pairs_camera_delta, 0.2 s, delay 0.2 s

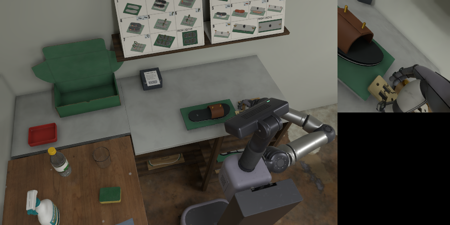R 419 -6 1562, -17 62 77, -23 -78 58, 46, tips 12 10 105, 20 69 106, 6 69 105, -8 36 47. Base. Camera 1274, 2 -60 -80

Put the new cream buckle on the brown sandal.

position x=+58 y=-42 z=-11 rotation rx=-3.1 ry=-11.4 rz=+7.0 grip=+28 thumb thumb_x=+0 thumb_y=-15 thumb_z=+0 index index_x=+0 index_y=+14 index_z=+0 middle middle_x=+0 middle_y=+14 middle_z=+0 ring ring_x=+0 ring_y=-2 ring_z=+7 | base forward=+0 left=+0 turn_left=+0.0
